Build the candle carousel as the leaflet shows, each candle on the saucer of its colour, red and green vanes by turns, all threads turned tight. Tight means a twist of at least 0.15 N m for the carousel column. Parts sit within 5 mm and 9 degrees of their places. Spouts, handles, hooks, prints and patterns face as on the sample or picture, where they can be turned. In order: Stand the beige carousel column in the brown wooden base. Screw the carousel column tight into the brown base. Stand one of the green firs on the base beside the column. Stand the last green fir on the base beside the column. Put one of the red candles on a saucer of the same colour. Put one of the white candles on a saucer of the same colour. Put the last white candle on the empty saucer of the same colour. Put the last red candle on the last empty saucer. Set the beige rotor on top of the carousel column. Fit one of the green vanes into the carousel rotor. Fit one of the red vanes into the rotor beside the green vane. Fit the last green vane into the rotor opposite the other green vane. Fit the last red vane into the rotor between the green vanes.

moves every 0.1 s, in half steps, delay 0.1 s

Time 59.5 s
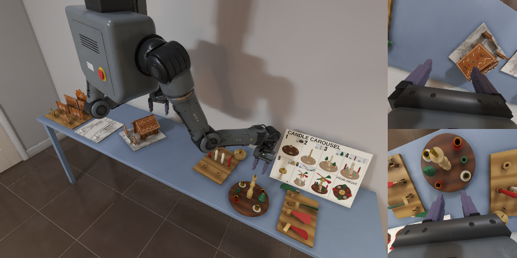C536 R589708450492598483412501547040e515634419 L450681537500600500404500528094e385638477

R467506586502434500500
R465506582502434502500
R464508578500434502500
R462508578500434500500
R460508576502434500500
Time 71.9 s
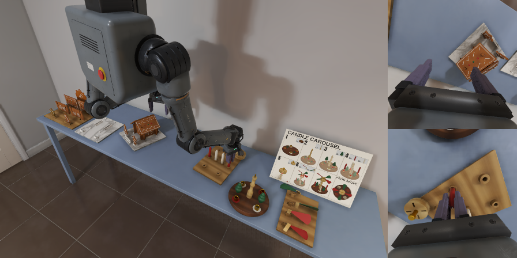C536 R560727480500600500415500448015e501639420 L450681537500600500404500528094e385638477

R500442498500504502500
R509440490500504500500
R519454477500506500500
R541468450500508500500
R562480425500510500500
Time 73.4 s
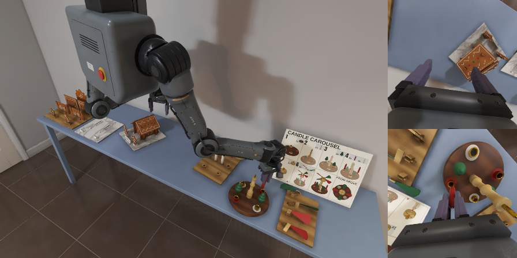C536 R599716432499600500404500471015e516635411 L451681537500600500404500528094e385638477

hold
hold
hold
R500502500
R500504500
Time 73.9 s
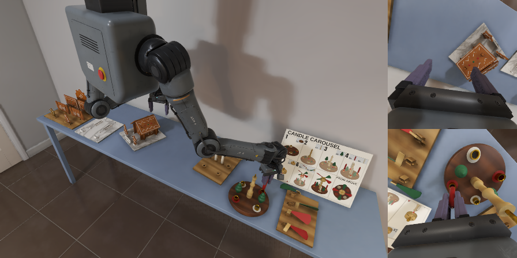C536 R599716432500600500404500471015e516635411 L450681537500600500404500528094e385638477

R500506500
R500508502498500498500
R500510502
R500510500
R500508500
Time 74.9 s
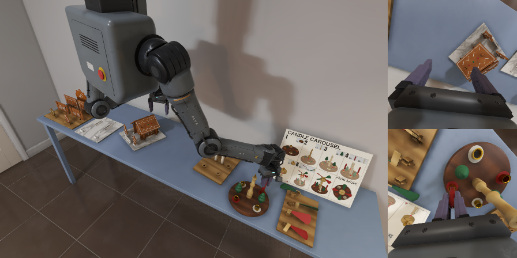C536 R599721432501600499404500471015e517634411 L451681537500600500404500528094e385638477

R500514500
R498514500
R498514500
R498514500
R498514500
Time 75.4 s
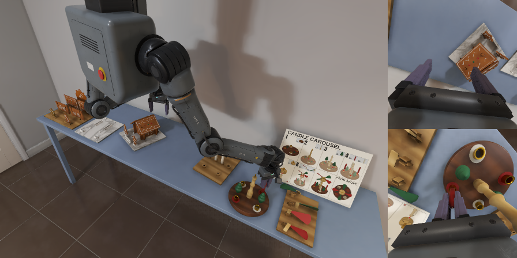C536 R599724432501600499404500471015e519633411 L450681537500600500404500528094e385638477

R498516500
R498518500
hold
hold
R498512500
R498504500498500496515
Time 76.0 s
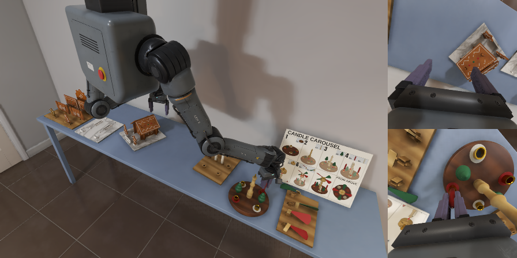C536 R599724432499600499404499471015e520633411 L451681537500600500404500528094e385638477

R498502500
hold
R498502500500500500500
hold
hold
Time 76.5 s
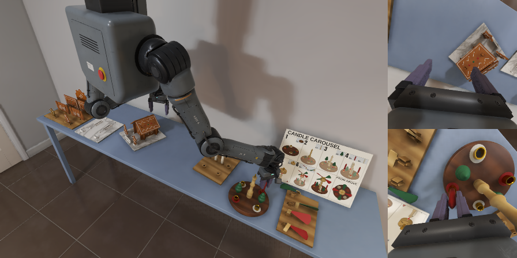C536 R599724432500600499404500471030e519633411 L450681537500600500404500528094e385638477

hold
hold
R500468500
R500438500500500500506
R498436504
R489446511
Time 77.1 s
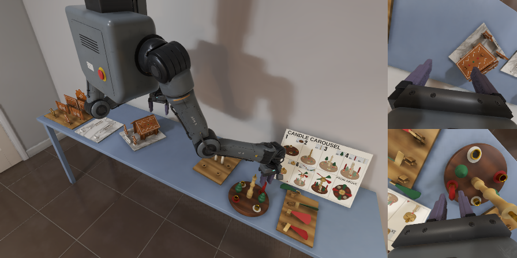C536 R599714433501600499404500471030e515635411 L450681537500600500404500528094e385638477

R466462538
R442478563
R423488582
R417494589
R417498593502500502500
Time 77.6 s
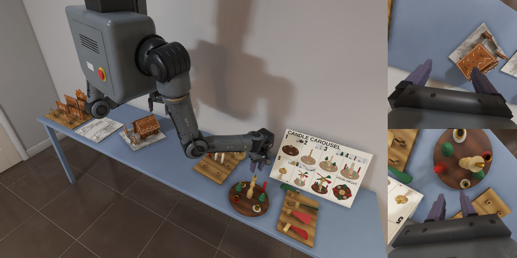C536 R583707450501600499404500471036e501639414 L450681537500600500404500528094e385638477

R417500593
R417502593
R417504591
R417508589
R421512586502502500500
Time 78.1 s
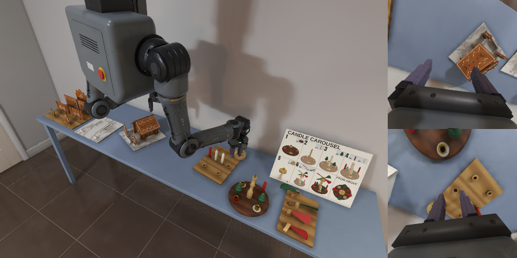C536 R560708476500600499404500471036e493640417 L450681537500600500404500528094e385638477

R440518565
R464520540
R485512517
R496504506
hold
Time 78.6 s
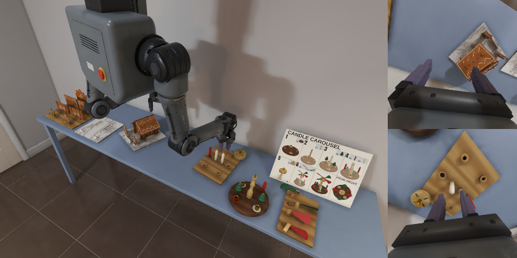C536 R550711487500600500404500472036e493640419 L450681537500600500404500528094e385638477

hold
R502522500
R504544502e505498514
R502552500
R500550502
R500544500
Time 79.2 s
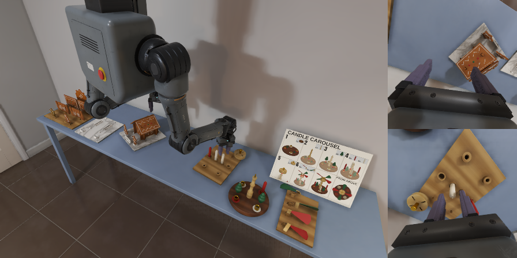C536 R551721487500600500404500472036e494640422 L450681537500600500404500528094e385638477

R500534500500500500464
R500520500
hold
R500502500
hold
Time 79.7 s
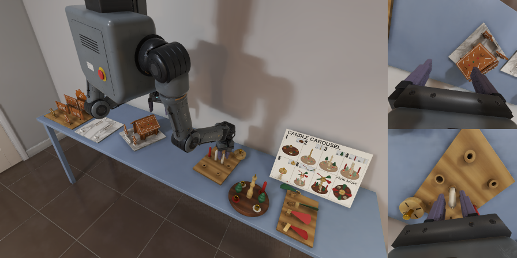C536 R551727487500600500404500472023e496639423 L450681537500600500404500528094e385638477

R500500500
hold
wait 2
R500474500500502500500
R500448500500504500500
R502444496500504500500
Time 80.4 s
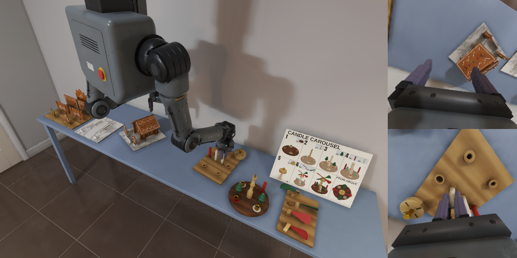C536 R551723487500600500404500473015e494640421 L450681537500600500404500528094e385638477

R507452488500504502500
R520466465500506502500
R535478442500510500500
R547486421500512500500
R553492411500514500500
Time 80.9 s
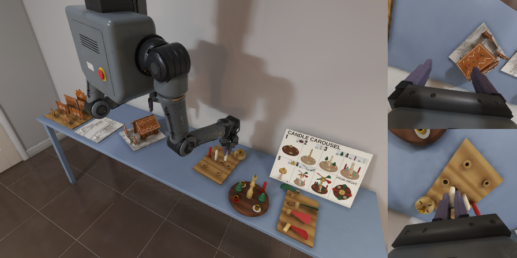C536 R556713477500600500402500479015e491641416 L450681537500600500404500528094e385638477

R555496407498516500500
R555500407498516500500
R553504411500514500500
R549510419500512498500
R535516442500508498500
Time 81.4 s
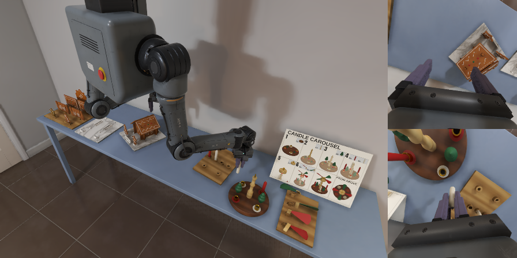C536 R572713450500600500400500495015e492641412 L450681537500600500404500528094e385638477

R522518465
R509512486
hold
hold
hold
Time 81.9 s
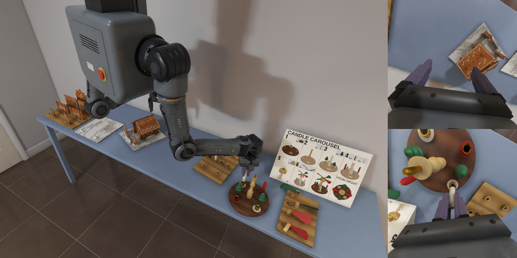C536 R575716445500600500400500496015e493641412 L450681537500600500404500528094e385638477

R500502500
R500504500
R500506500498500500500
R500508502
R500510500
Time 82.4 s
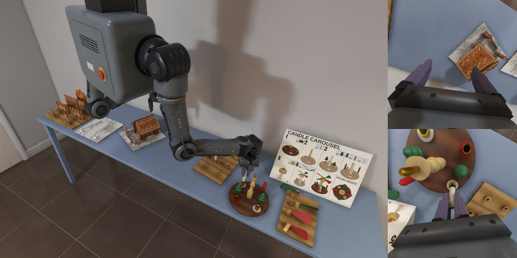C536 R575717445500600500400500496015e494641411 L450681537500600500404500528094e385638477

R500510500
R500508500498500500500
R500508500
R500510500
R498512500
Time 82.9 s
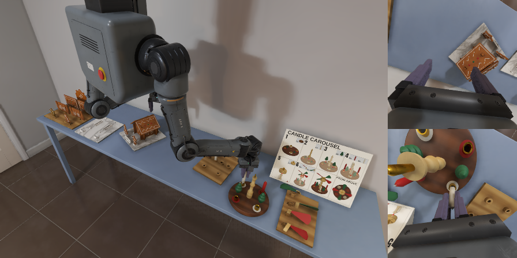C536 R575720445500600499400500496015e495640411 L450681537500600500404500528094e385638477

R498512500
R500510500
R498512500
R498514500
R500514500
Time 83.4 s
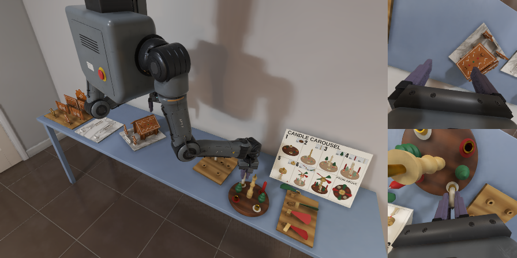C536 R575722445500600499400500496015e496640411 L451681537500600500404500528094e385638477

R498514500
R498514500
R498514500
R498518500
R498520500
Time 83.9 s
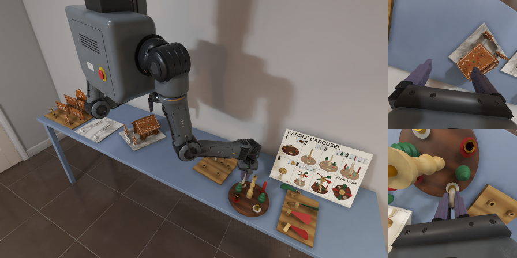C536 R575724445499600499400499496015e497640412 L451681537500600500404500528094e385638477

hold
hold
R498512500
R498504498500500498515
R498502500
hold
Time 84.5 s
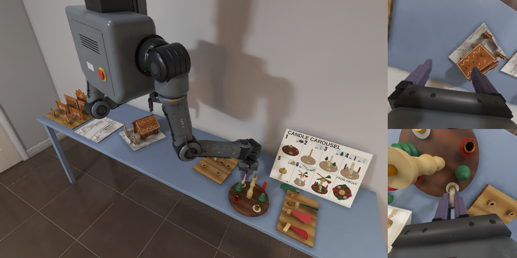C536 R575724445499600499400499496015e497640411 L451681537500600500404500528094e385639477

hold
hold
hold
R500472500500498500500
R500446500500496500506
R500438500500496500500
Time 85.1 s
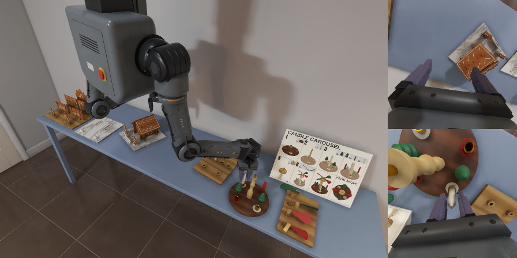C536 R575720445500600499400500495030e495640411 L450681537500600500404500528094e385638477

R494444506500496500500
R483458523500496500500
R469472544500496500500
R454484567500492500500
R443492583502488502500
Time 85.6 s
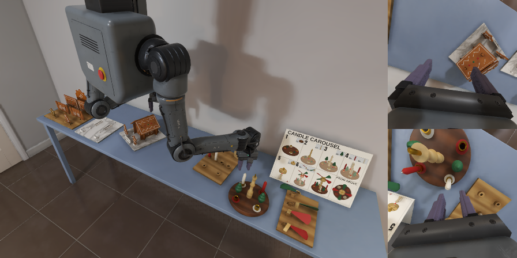C536 R570708452500600499400500490036e490641411 L450681537500600500404500528094e385638477

R439496589502486502500
R439498591500486500500
R437502591500488500500
R439504591502488500500
R441508587502488500500
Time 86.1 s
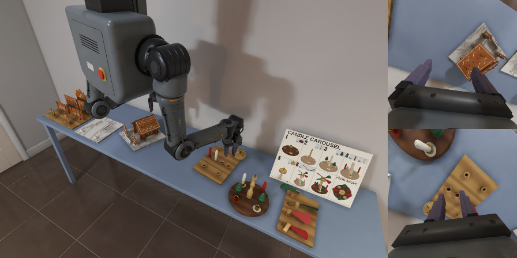C536 R553707477500600499402500478036e490641415 L450681537500600500404500528094e385638477

R445512579502490500500
R459516558
R474520535500498502500
R489514515
hold
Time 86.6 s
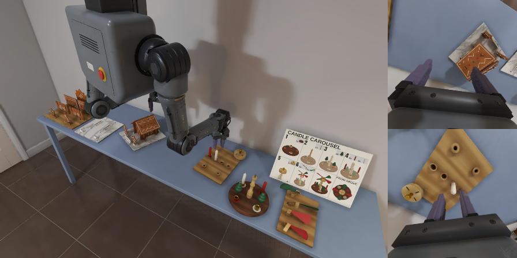C536 R542711493500600499404499472036e492640421 L450681537500600500404500528094e385638477

hold
hold
R500522500
R498544500502500498500
R498552500e501498510
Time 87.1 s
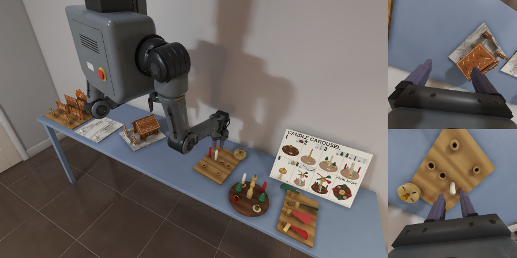C536 R541716494500600500404500472036e492640421 L450681537500600500404500528094e385638477

R500552500500500500500e503498516
R500544502
R502532498500500500464
R500518498
R500508500
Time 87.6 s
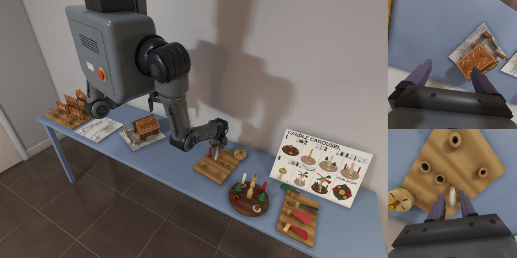C536 R541727494500600500404500472026e493640424 L450681537500600500404500528094e385639477

hold
hold
hold
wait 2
R500470500
R500442498500502500500
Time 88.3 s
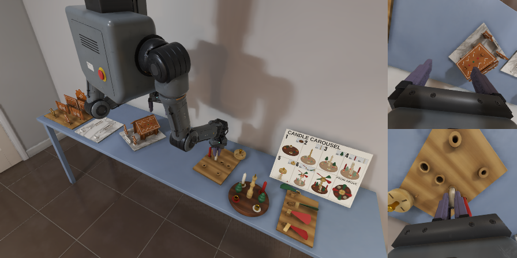C536 R541722494500600500404500472015e493640423 L450681537500600500404500528094e385639477

R497442488500504500500
R494454470
R494458438500504500500
R497460406500504500500
R508464388498506500500
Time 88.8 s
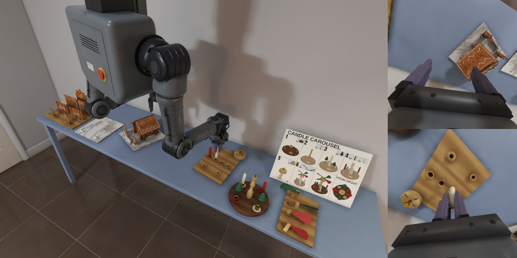C536 R541709477500600501403501476015e484641411 L450681537500600500404500528094e385639477

R519466383498508500500
R529466385500508500500
R537468386500508502500
R546470388498508500500
R552472391498508500500
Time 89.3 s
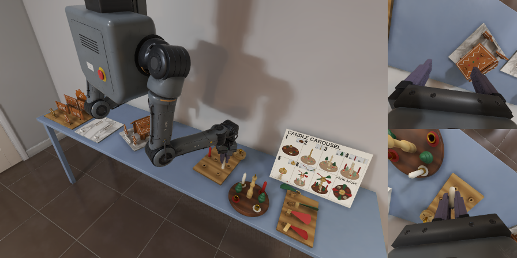C536 R549701449500600501401500483015e470640404 L450681537500600500404500528094e385638477

R560476395498508500500
R568480402500508500500
R578486404500508500500
R583494409498510500500
R589508419498508500500
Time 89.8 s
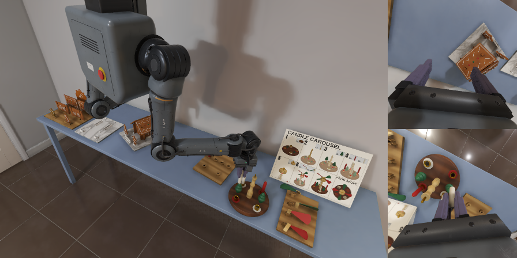C536 R568697421499600500400499491015e478641411 L450681537500600500404500528094e385638477

R590526431500506498500
R577552450500506498500
R560572467498506498500
R535574484
R516562497500502498500
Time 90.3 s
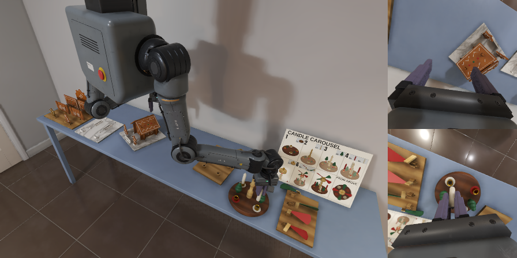C536 R586711408500600500400500496015e497640407 L451681537500600500404500528094e385638477

R504538502
R502512502500500500500
hold
R500500502
hold
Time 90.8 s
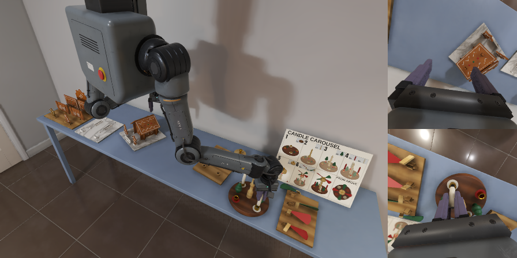C536 R586716408500600500400500496015e499640406 L451681537500600500404500528094e385639477

hold
R500502500
R500506500
R500508500
R500508500
R500508500498500500500
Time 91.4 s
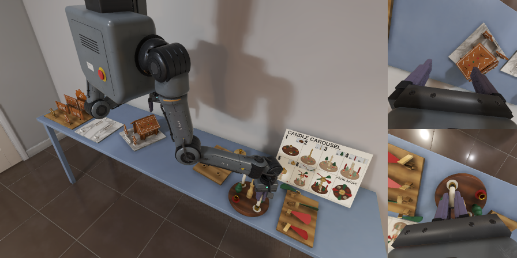C536 R586718408500600500400500496015e499640406 L450681537500600500404500528094e385639477

R500508500
R500510498
R500510498
R500510500
R500512502
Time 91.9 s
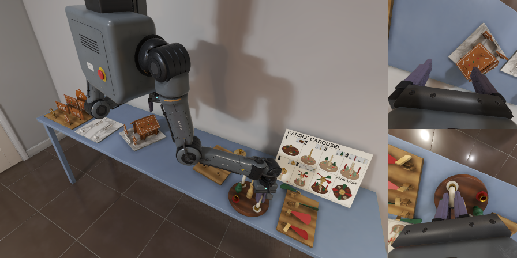C536 R586720408500600499400500496015e500640405 L450681537500600500404500528094e385639477

R500512500
R500512500e502500506
R500512500
R500512500
R500514500
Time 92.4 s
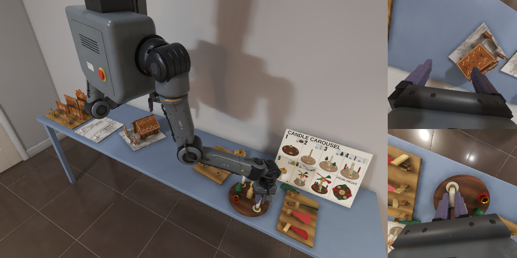C536 R586723408500600499400500496015e501639406 L450681537500600500404500528094e385639477

R500514500
R500512500
R498516500
R498520500
hold
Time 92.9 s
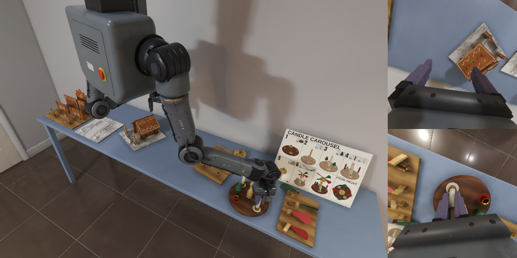C536 R586724408499600499400499496015e502639406 L451681537500600500404500528094e385638477

hold
R498512500
R498504500500500498515
R498502500
hold
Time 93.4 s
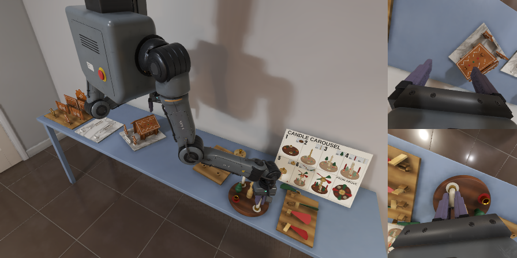C536 R586724408499600500400499496015e502639406 L450681537500600500404500528094e385639477

hold
hold
hold
R500470500
R500436500500500500506
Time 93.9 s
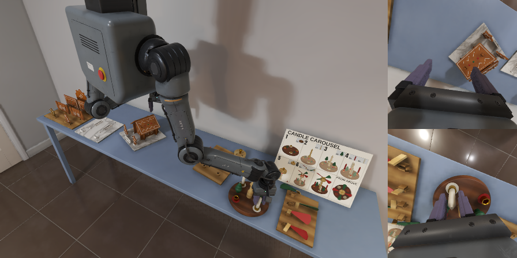C536 R586722408500600500400500496030e500640406 L450681537500600500404500528094e385639477

R500412500
R498404502
R486416505
R467436514
R438458533
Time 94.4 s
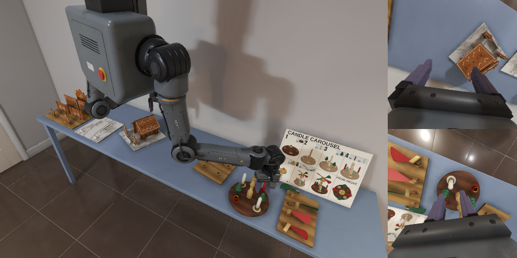C536 R583699410500600500400500496036e493641410 L451681537500600500404500528094e385639477

R417476551
R408492567
R411500577500502500500
R417506583
R423512588
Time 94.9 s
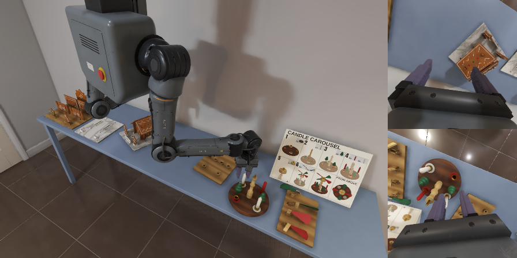C536 R560696428500600499400500497036e472641408 L450681537500600500404500528094e385639477

R429514594
R434516598
R440518601
R444520603
R452520605502500500500
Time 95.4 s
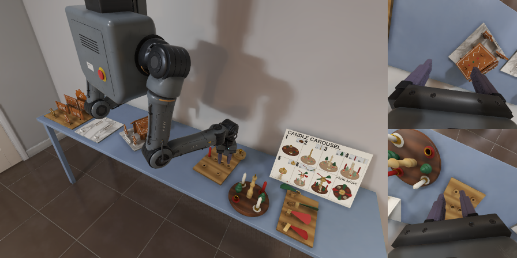C536 R542701456500600499400500497036e471640400 L450681537500600500404500528094e385639477

R458520608
R466520610
R474522613
R482524611
R488524603
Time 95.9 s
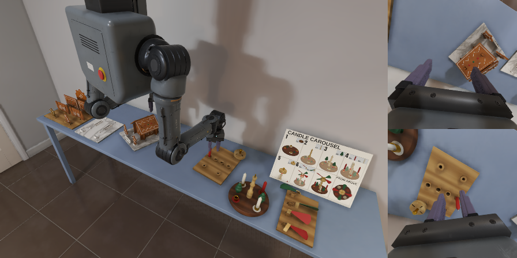C536 R533708489500600499400500497036e484641411 L450681537500600500404500528094e385639477

R497524580
R503524552
R503514524
R502504506
hold
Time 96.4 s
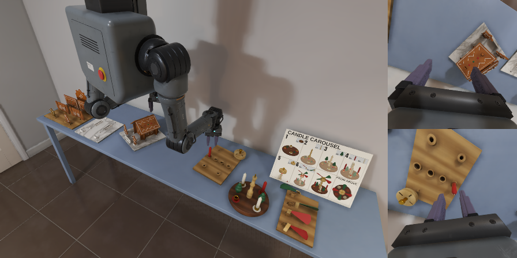C536 R533711499500600500400500497036e490640422 L450681537500600500404500528094e385639477

hold
R496520504
R492542508
R494552506e497496520
R498552502502502500500e497496520
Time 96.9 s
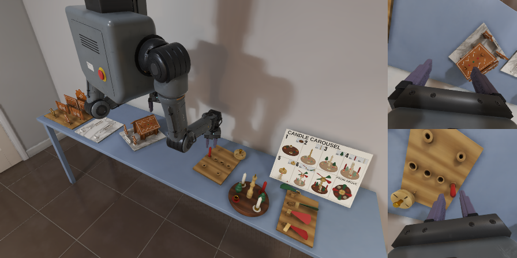C536 R532721500500600500400500497036e490640424 L450681537500600500404500528094e385638477

R498544502
R502534500500500500464
R502520500
hold
hold
